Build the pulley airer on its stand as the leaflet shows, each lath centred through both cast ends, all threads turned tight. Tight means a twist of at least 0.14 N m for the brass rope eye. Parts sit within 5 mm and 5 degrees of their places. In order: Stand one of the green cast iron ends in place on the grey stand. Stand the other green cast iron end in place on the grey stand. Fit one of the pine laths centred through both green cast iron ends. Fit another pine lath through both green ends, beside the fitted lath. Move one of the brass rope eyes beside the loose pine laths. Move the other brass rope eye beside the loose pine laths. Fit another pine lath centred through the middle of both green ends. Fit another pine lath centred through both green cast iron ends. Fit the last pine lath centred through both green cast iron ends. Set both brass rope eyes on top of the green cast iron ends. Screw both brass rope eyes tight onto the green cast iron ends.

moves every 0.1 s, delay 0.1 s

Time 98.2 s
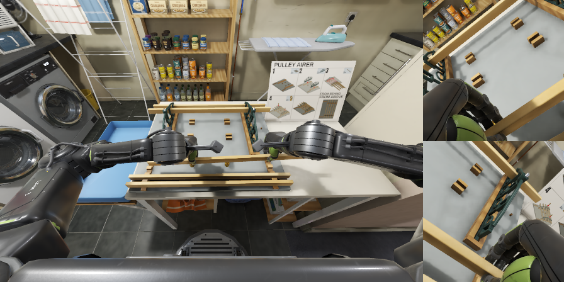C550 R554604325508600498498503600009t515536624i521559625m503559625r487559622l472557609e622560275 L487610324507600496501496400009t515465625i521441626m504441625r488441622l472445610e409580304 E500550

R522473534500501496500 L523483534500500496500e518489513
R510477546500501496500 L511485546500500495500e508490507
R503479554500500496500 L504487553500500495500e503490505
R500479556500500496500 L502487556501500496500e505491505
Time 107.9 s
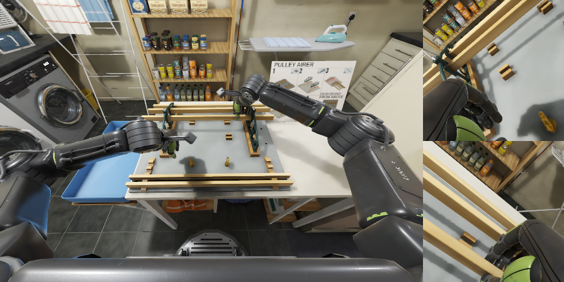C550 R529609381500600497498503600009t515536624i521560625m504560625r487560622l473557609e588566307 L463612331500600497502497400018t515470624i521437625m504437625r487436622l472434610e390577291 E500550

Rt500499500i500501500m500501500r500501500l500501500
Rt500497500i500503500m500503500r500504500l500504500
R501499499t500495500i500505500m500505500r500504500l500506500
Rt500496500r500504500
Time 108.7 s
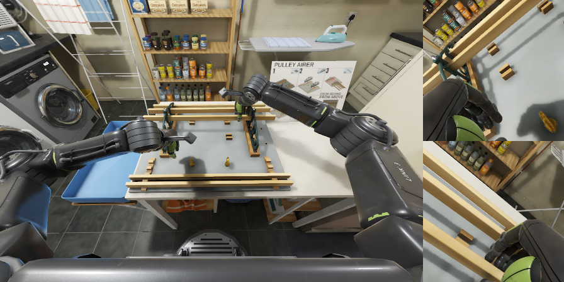C550 R530609381501600497498503600021t515529625i521565625m504565625r487566622l473566609e589566307 L463612331500600497502497400018t515470624i521437625m504437625r487436622l472434610e390577291 E500550

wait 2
R500497499
R500490499
R500482499
R500479499
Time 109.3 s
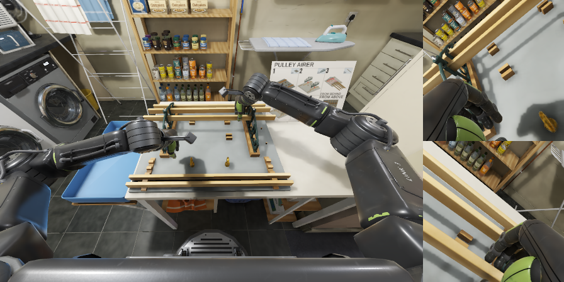C550 R530606381501600497498503600021t515529625i521565625m504565625r487566622l473567609e588564307 L463612331500600497502497400018t515470624i521437625m504437625r487436622l472434610e390577291 E500550

R500480497t500502500i499499500r500498500l500498500
R501487491m500499500
R501495481t500501500i500499500
R501500466m500499500e518500490
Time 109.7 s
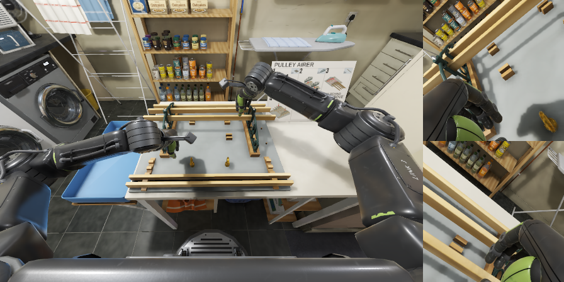C550 R530600379501600497498503600019t515530625i521564625m504564625r487564622l473566609e591562307 L463612331500600497502497400018t515470624i521437625m504437625r487436622l472434610e390577291 E500550

R501501453
R502501444
R502501440500500501500
R501503441
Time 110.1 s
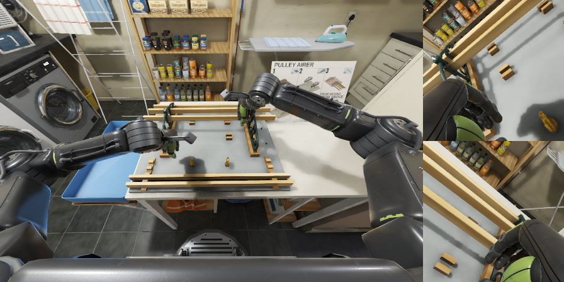C550 R530601358500600498498502600019t515530625i521564625m504564625r487564622l473566609e601564300 L463612331500600497502497400018t515470624i521437625m504437625r487436622l472434610e390577291 E500550

R501508444e517503486
R501514453
R501518462
R500517474
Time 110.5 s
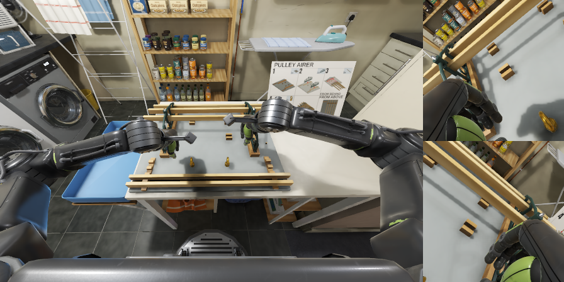C550 R531606337500600498498502600019t515530625i521564625m504564625r487564622l473566609e606566295 L463612331500600497502497400018t515470624i521437625m504437625r487436622l472434610e390577291 E500550

R500513484
R500507493
R500502497
hold
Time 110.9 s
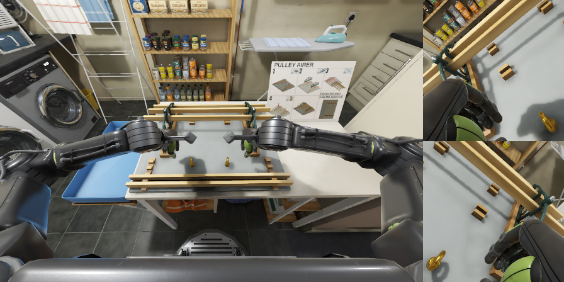C550 R531610332500600498498502600019t515530625i521564625m504564625r487564622l473566609e607569294 L463612331500600497502497400018t515470624i521437625m504437625r487436622l472434610e390577291 E500550

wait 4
R499499500
hold
R500499499
hold
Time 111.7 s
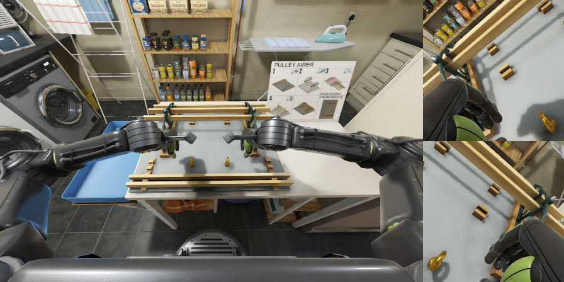C550 R531610331500600497498503600019t515530625i521564625m504564625r487564622l473566609e607569294 L463612331500600497502497400018t515470624i521437625m504437625r487436622l472434610e390577291 E500550

hold
B495500500
B483500500
B469500500
B461500501
